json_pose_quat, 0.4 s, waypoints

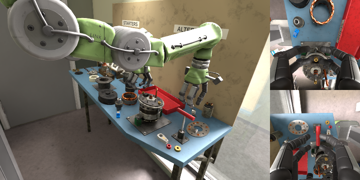R 584 -235 194, 1 1 -100, -100 -1 -1, 24, tips 18 -20 146, 18 20 147, -18 20 146, -18 -20 147. L 528 42 155, -1 0 -100, 100 -2 -1, 22, tips 18 19 131, 18 -19 130, -18 -18 130, -18 18 130. Base. Camera 68 -541 500, 54 72 -43, 81 -58 4
{"right": {"position": [0.584, -0.235, 0.194], "rotation": [0.006, -0.711, 0.703, 0.001], "gripper": 0.024, "thumb": [0.018, -0.020, 0.146], "index": [0.018, 0.020, 0.147], "middle": [-0.018, 0.020, 0.146], "ring": [-0.018, -0.020, 0.147]}, "left": {"position": [0.528, 0.042, 0.155], "rotation": [0.005, -0.713, -0.701, 0.002], "gripper": 0.022, "thumb": [0.018, 0.019, 0.131], "index": [0.018, -0.019, 0.130], "middle": [-0.018, -0.018, 0.130], "ring": [-0.018, 0.018, 0.130]}, "base": [0.000, 0.000, 0.000]}

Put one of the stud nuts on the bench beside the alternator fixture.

{"right": {"position": [0.585, -0.235, 0.194], "rotation": [0.005, -0.711, 0.703, 0.002], "gripper": 0.025, "thumb": [0.018, -0.021, 0.146], "middle": [-0.018, 0.020, 0.147], "ring": [-0.018, -0.021, 0.147]}, "left": {"position": [0.530, 0.027, 0.147], "rotation": [0.001, -0.714, -0.701, 0.003], "thumb": [0.018, 0.019, 0.130]}}
